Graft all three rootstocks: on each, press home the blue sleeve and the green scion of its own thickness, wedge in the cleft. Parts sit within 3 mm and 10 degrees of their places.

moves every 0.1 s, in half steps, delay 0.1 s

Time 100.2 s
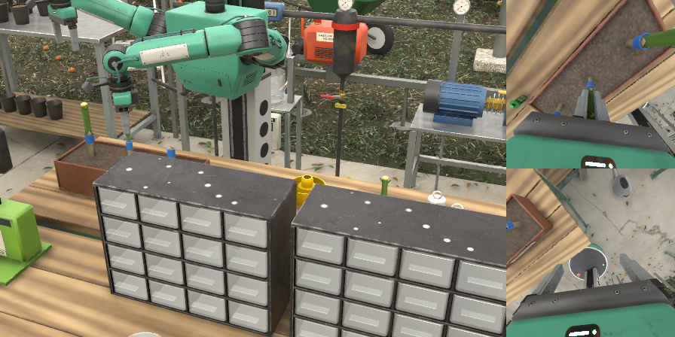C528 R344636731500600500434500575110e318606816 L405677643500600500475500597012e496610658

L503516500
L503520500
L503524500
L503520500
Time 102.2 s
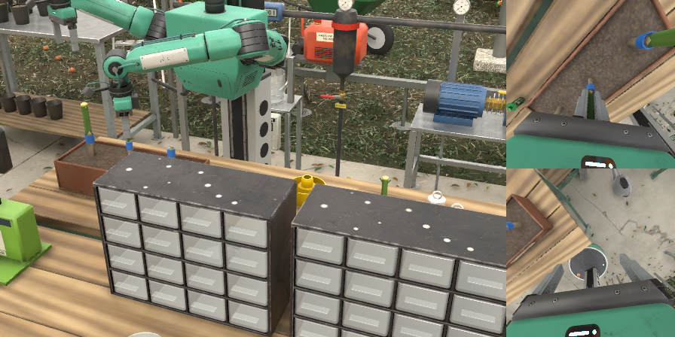C528 R344636730500600500434500575110e318606817 L405679643500600500476500597011e496612657

hold
L504498502500500500500
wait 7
L503498500500500500523
hold
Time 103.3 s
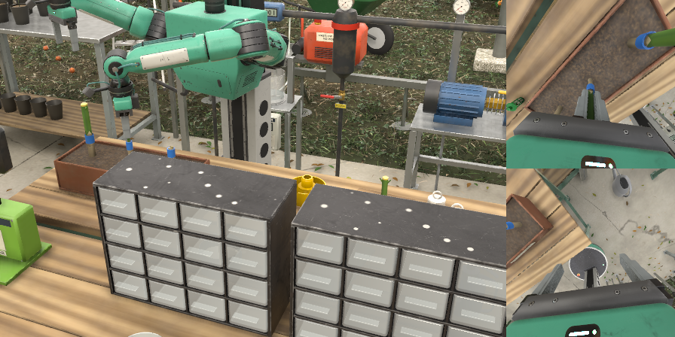C528 R344636731500600500434500575110e318606817 L405679643500600501476499597011e497612657

hold
hold
L501494502
L503474503
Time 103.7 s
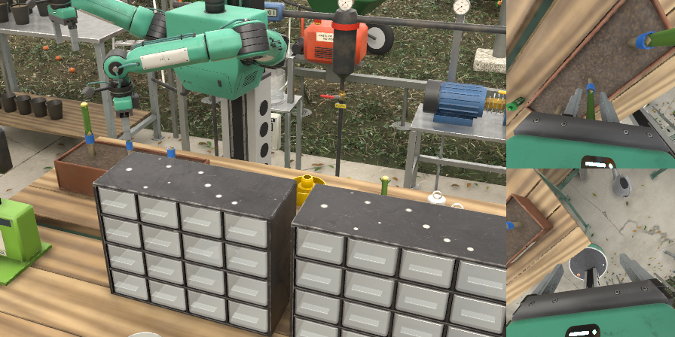C528 R344636731500600500434500575110e318606817 L405679643500600501476499597034e497612657

L503450503
L504426502
L504408502498500501504e496462517
L508398501e497456521
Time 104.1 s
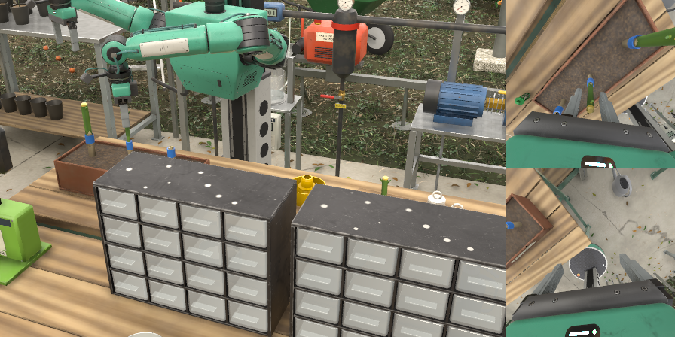C528 R344636731500600500434500575110e318606817 L405666643500600500476500597034e497608658

L519402498499502498500e504464517
L549422490500506500500e532476507
L578446482500510500500e564486499
L600472477500510500500e579500492
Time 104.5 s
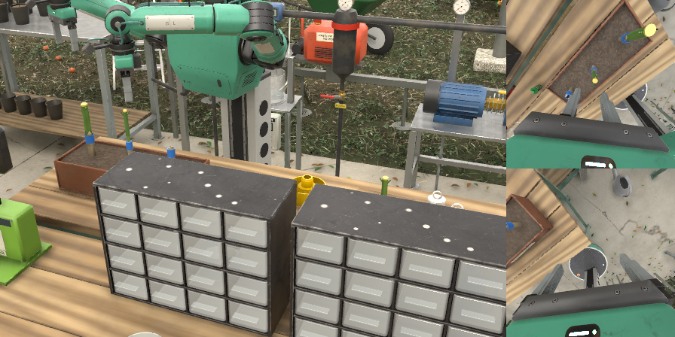C528 R343636731500600500434500575110e318606817 L412648641500600500479500598038e501600662

L606490477500510500500e589510491
L607500476502510499500e589516494
L606500477502510499500e587518498
L605498476500510500500e588520503
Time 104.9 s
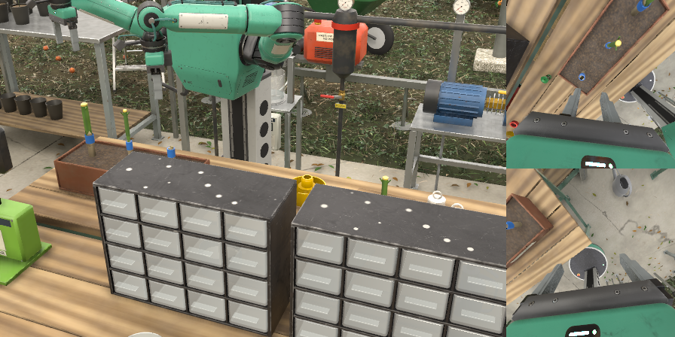C528 R344636730500600500434500575110e318606817 L435646636500600500486500599038e522601661

L603498477500510500500e583522507
L606498477502510499500e580526509
L606498477500510497500e577526512
L606498477499510498500e575528516
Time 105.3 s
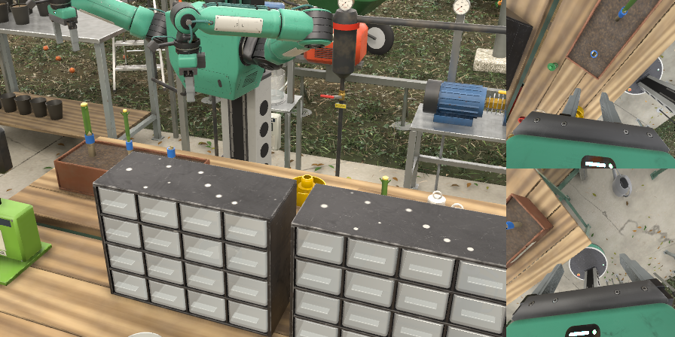C528 R344636730500600500434500575110e318606817 L458646631500600500494500600038e542606663

L604498479500510500500e572530518
L603498477500512500500e567534518
L603498477500510500500e561530520
L602498478499510498500
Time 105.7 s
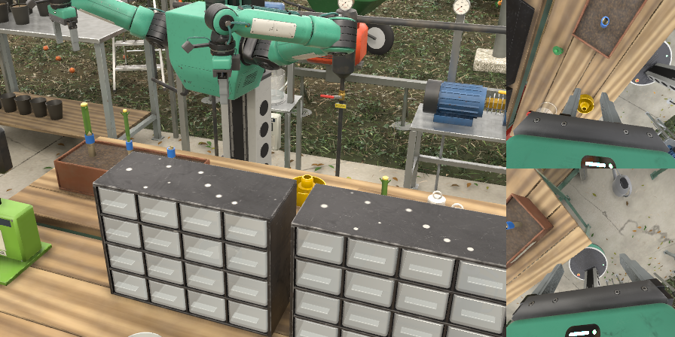C528 R344636730500600500434500575110e318606817 L481646625499600500503500600038e559613667

L603498480500510497500
L604498479502510499500
L603498477500510500500
L603498477499510498500e542528525
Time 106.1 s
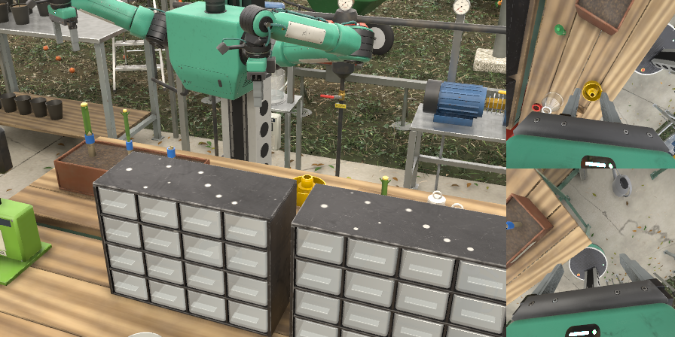C528 R344636730500600500434500575110e318606816 L504646620499600500511500599038e572621673

L604496479499510498500e540526527
L602496478500510500500e533528522
L602498478500510500500e528528518
L602502478499510498500e526518522
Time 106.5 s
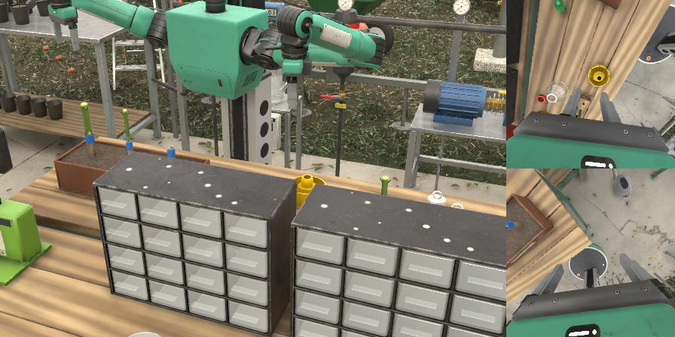C528 R344636730500600500434500575110e318606816 L527646615499600500519500598038e582628678

L602506478500510497500e523512522
L600516480499512498500e523516522
L597528479499512498500e521522519
L593542480499510498500
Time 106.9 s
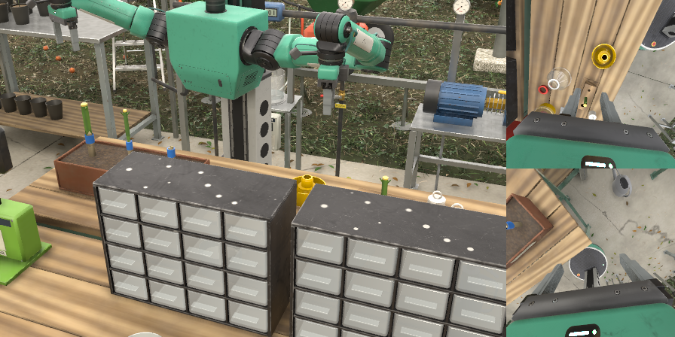C528 R344636730500600500434500575110e318606816 L550649609500600500527500596038e588632684

L587554483500510500500
L580562483500510500500
L574568483499510498500
L571572485499510498500
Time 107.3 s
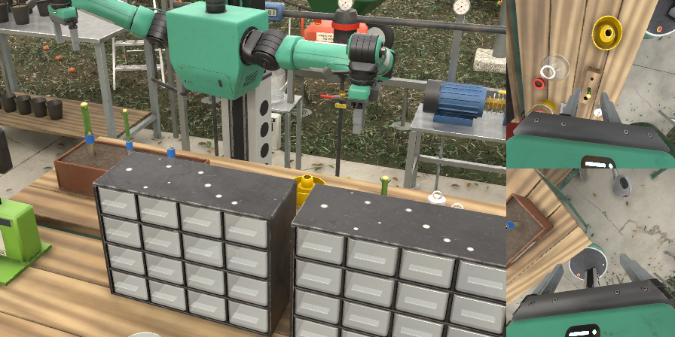C528 R344636730500600500434500575110e318606816 L569662605499600500535500594038e592641687

L569570487499510498500
L564570486499510498500
L554566489500508500500
L532552495500506500500
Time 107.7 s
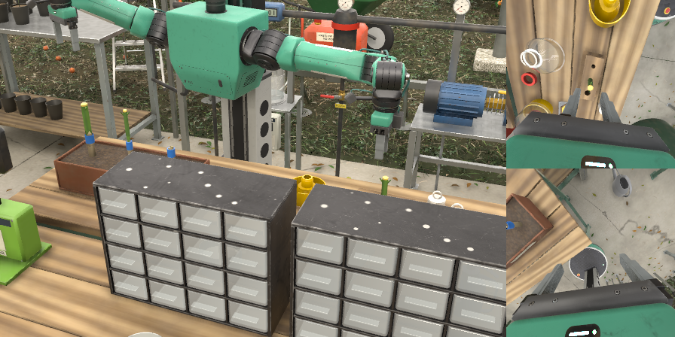C528 R344636730500600500434500575110e318606816 L584678601500600500542500591038e595647690

L514538499
L504522502
L500510503
L498502504
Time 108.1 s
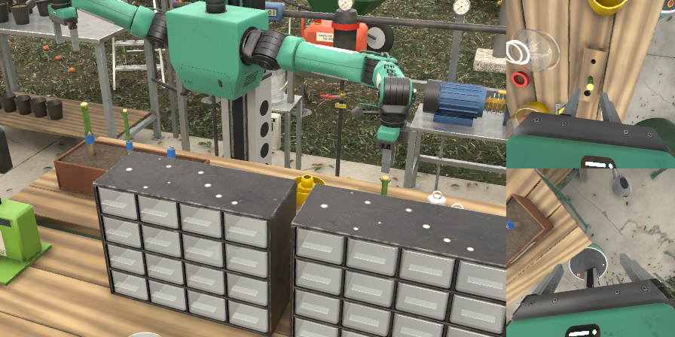C528 R344636730500600500434500575110e318606816 L587686601500600500543500590038e596648692

hold
L500498503
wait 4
L498496504
L495494504
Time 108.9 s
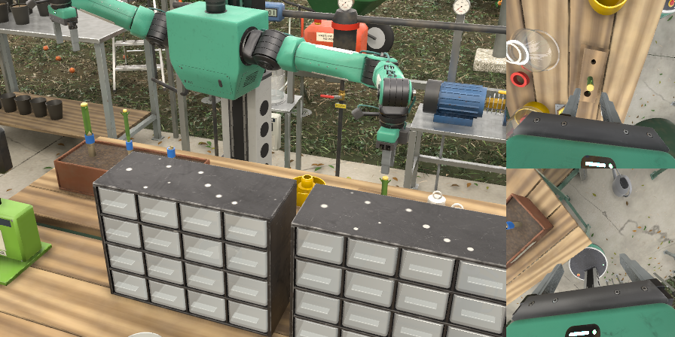C528 R344636730500600500434500575110e318606816 L587687601500600500543500590038e596649692

hold
L498496504
hold
hold
L500510503
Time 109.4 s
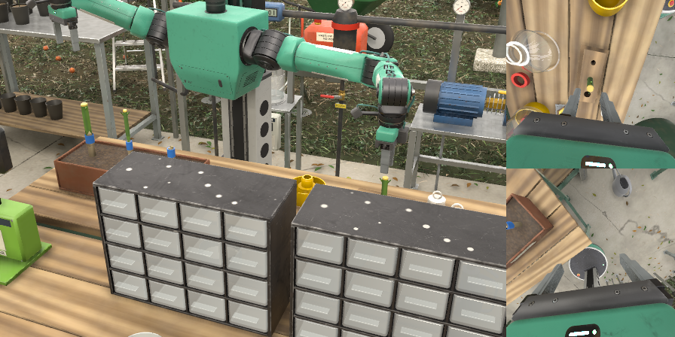C528 R344636730500600500434500575110e318606816 L587687601500600500543500590038e596649692

L500526503500500500497
L500540503
L500550503499500498497
L500554503
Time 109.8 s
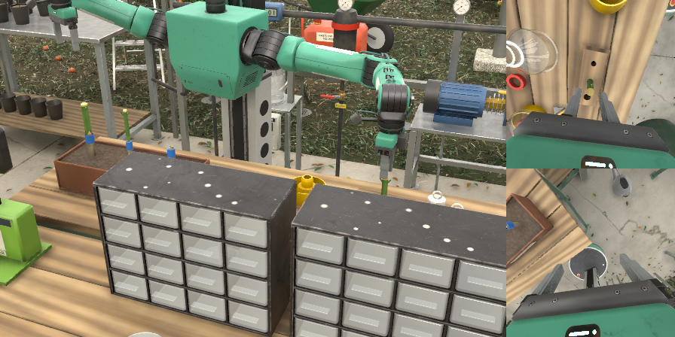C528 R344636730500600500434500575110e318606816 L587692601500600501543499590035e596650692

L500550503498500501497
L500540503
L500528503500500500497
L497512503
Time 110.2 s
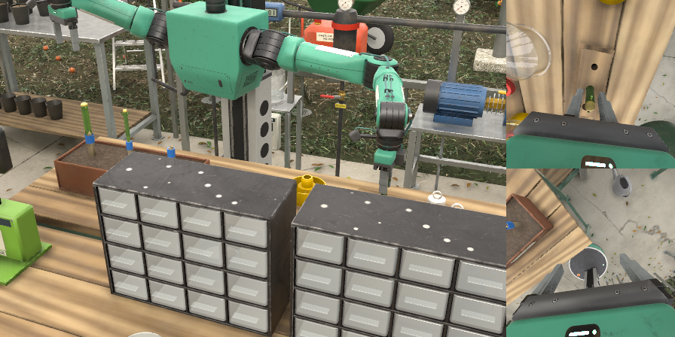C528 R344636730500600500434500575110e318606816 L587704601500600500543500590030e597651694

L498500501498500501497
L500496503
L501496504500500500497
hold
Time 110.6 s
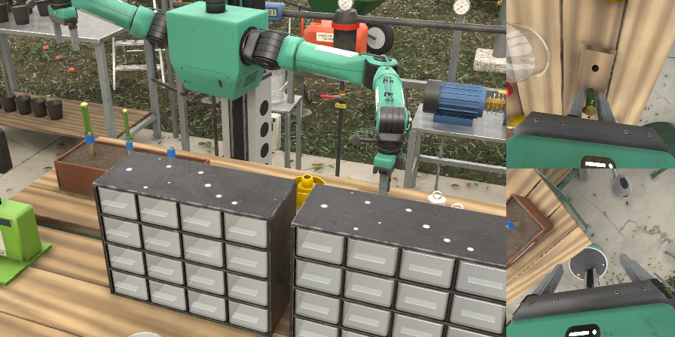C528 R344636730500600500434500575110e318606816 L587706601500600500543500590024e597651694

L500498503500500500497
hold
L500496503500500500497
hold
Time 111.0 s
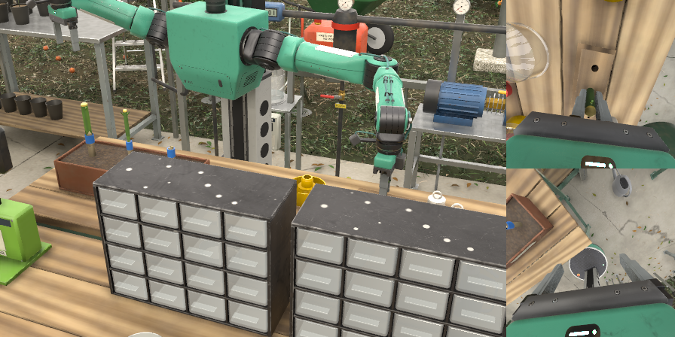C528 R344636730500600500434500575110e318606816 L587706601500600500543500590018e597651694

L500496503499500498497
hold
L498482504500500500500
L498462504
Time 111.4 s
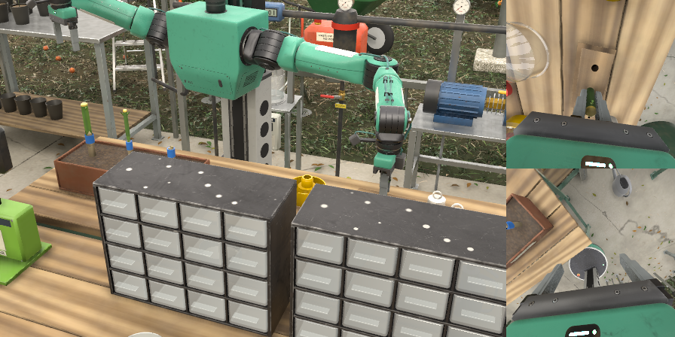C528 R344636730500600500434500575110e318606816 L587706601500600500543500590015e597651694

L497434503
L495410504
L478400508500508500500
L453406513500518500500
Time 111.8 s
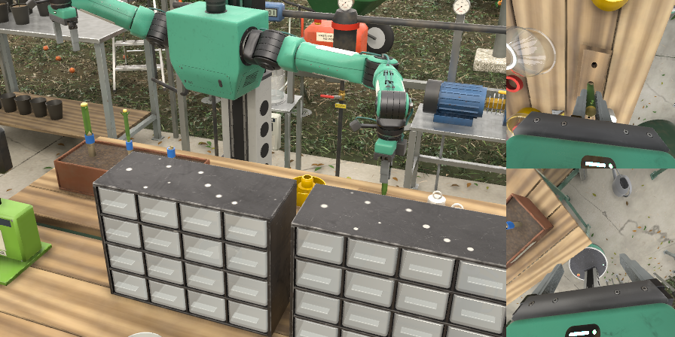C528 R344636730500600500434500575110e318606816 L586693601500600500543500590015e596650693

L430420516500526500500
L416432520500530500500
L407450522500530500500
L400466523502530499500
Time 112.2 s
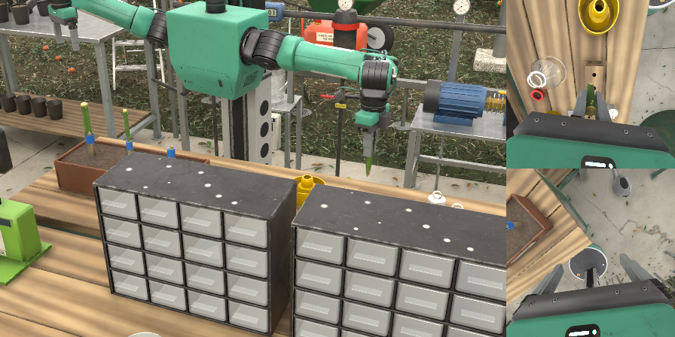C528 R344636730500600500434500575110e318606816 L572675604500600499559500581015e595646690

L394476523500532500500
L393480524500530500500
L393480524501530502500
L395480524501530502500e473464473
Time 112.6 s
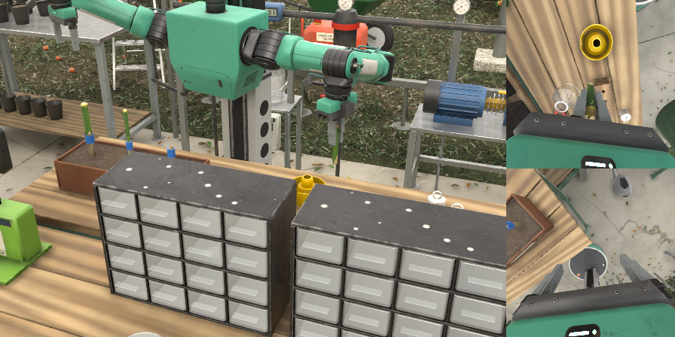C528 R344636730500600500434500575110e318606816 L549669608501600500576500565015e591642686

L395480524500530500500e469458471
L394476525500530500500
L393478524501530502500
L393480524500530503500
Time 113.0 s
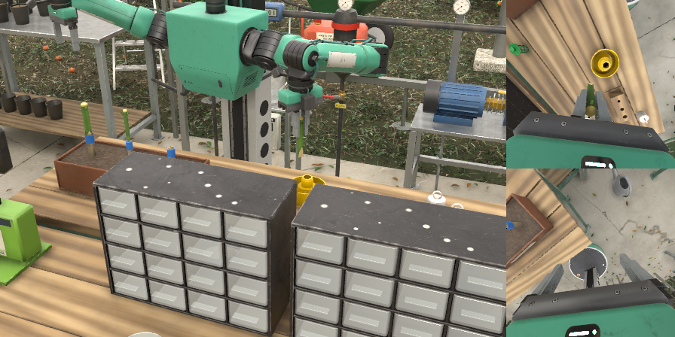C528 R344636730500600500434500575110e318606816 L526665613501600500589499546015e585634680

R500500503 L395480524498530501500
L397480523500530500500e445456465
L395480524500530500500e439456464
L393480524500530500500e431458464
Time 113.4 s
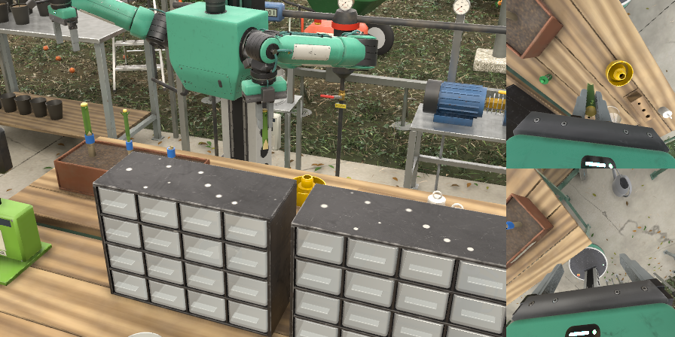C528 R344636730500600500434500575110e318606816 L503661617501600500597499524015e574626673

L394480523500528500500e428460466
L394478523500528503500e425462469
L395478524500530503500e422466471
L395480524500530500500e416468474
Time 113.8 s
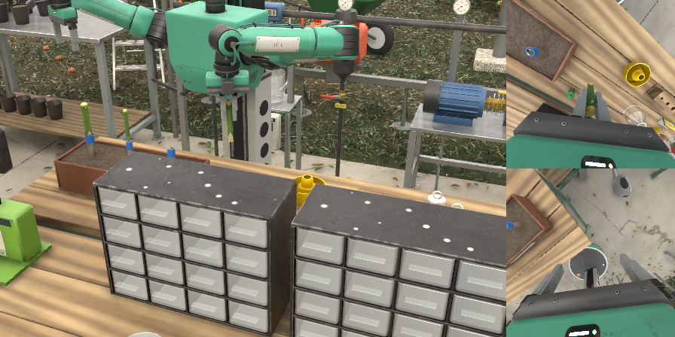C528 R344636730500600500434500575110e318606816 L479657622500600500600500501015e559617665

L395480524500530500500e412472475
L397480523500530500500e411474480
L401482522500530500500e412476484
L406482521500528503500e413482486
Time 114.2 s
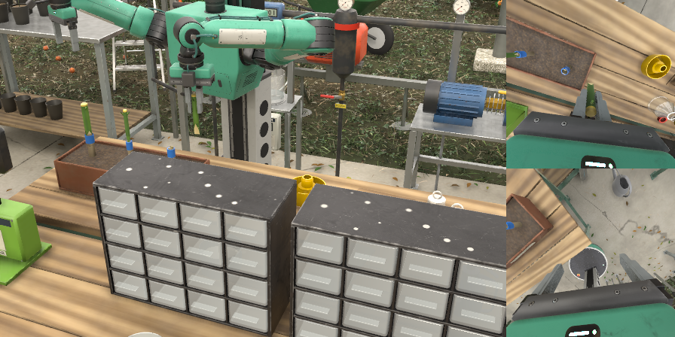C528 R344636730500600500434500575110e318606816 L455653626501600500598499478015e541610660

L426492517500520503500e433490491
L452506511500514500500
L478510505
L494510502
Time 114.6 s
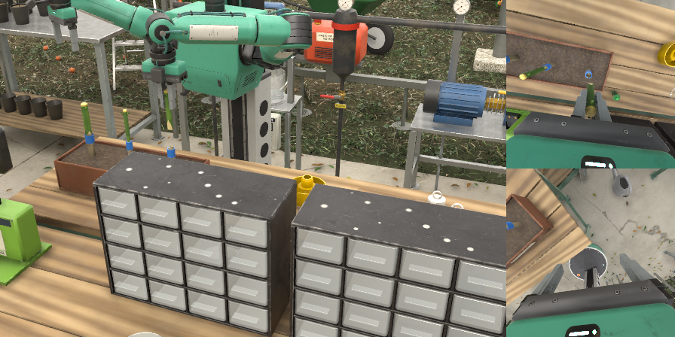C528 R344636731500600500434500575110e318606817 L438652629501600500593499462015e526607658

L501506502
hold
hold
hold
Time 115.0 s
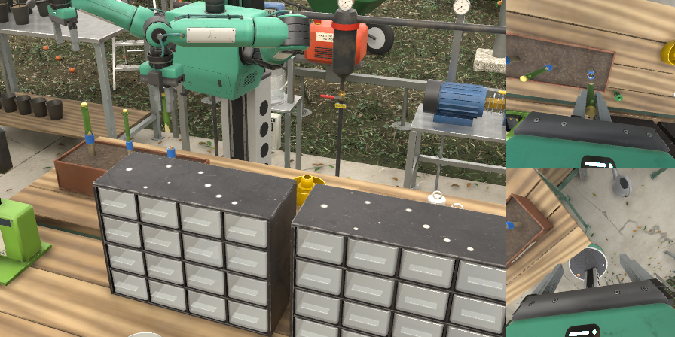C528 R344636730500600500434500575110e318606817 L437654629500600500592500462015e525608658

hold
L504500502
hold
L504500502
hold
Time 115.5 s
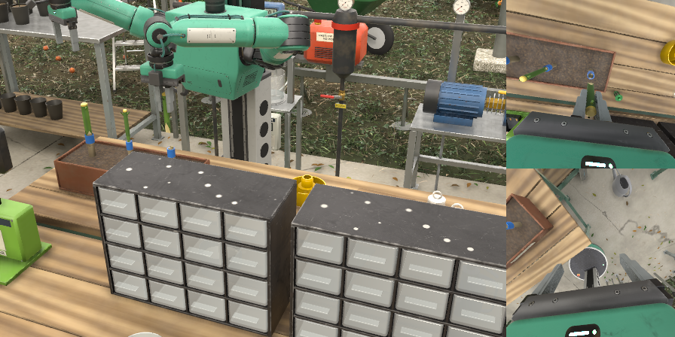C528 R344636730500600500434500575110e318606817 L438654629500600500592500462015e526608658

hold
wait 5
L503512503
L504528507
L504542507
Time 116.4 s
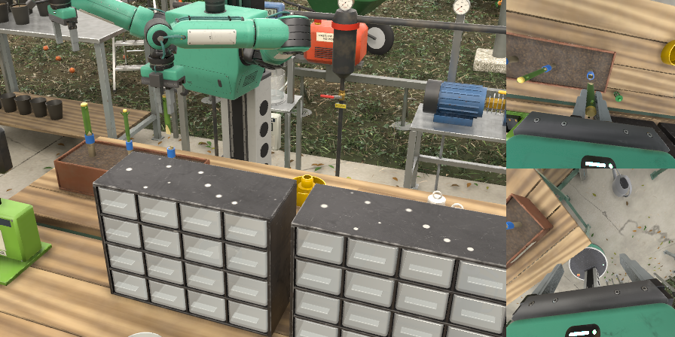C528 R344636731500600500434500575110e318606817 L438656630500600500592500462015e526609658

L503544503
L503536500e499512496
L501526502
L501518504
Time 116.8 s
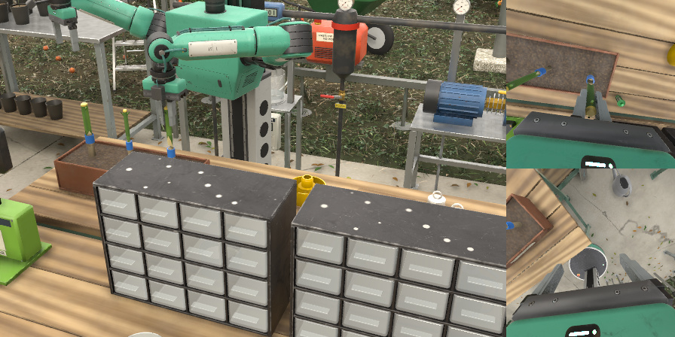C528 R344636730500600500434500575110e318606817 L438665630500600500592500462015e527612656

L503516503
hold
hold
L501498502
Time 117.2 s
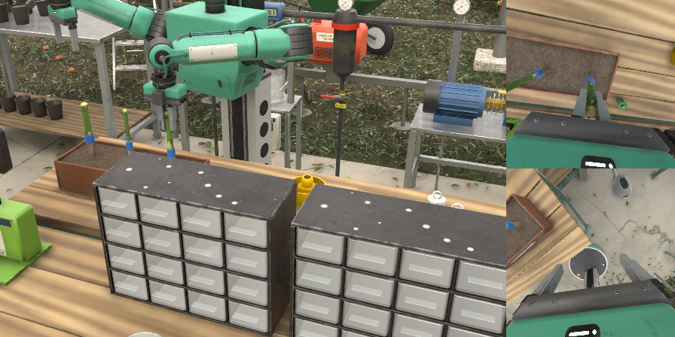C528 R344636730500600500434500575110e318606817 L438668630500600500592500462015e528614656

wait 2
L501502502
L500508500
L500510500
L500508500
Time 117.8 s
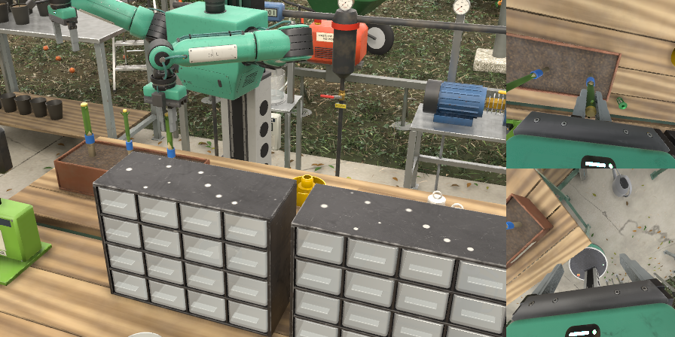C528 R344636730500600500434500575110e318606817 L438670630500600500592500462015e527614656

L502508499
L502510499
L501510502
L501514502
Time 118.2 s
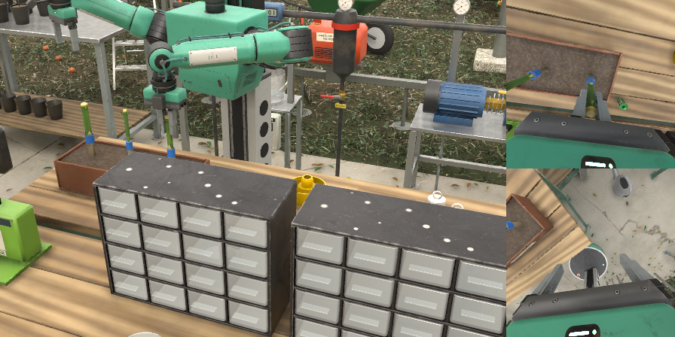C528 R344636731500600500434500575110e318606817 L438671630500600500592500462016e527615655

L501520502
L501522502500502500508
L501522502
L501522502
